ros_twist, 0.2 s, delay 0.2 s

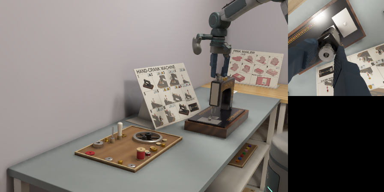R 342 -482 260, 0 0 -100, 95 30 0, 35. Base. Camera 498 1157 521, 10 -97 -23, -99 -11 5

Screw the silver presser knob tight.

twist: {linear: {x: -0.030, y: 0.017, z: 0.001}, angular: {x: -0.01, y: 0.00, z: 2.18}}
gripper: {position: 0.035}
cmd_vel: {linear: {x: 0.000, y: 0.000}, angular: {z: 0.00}}
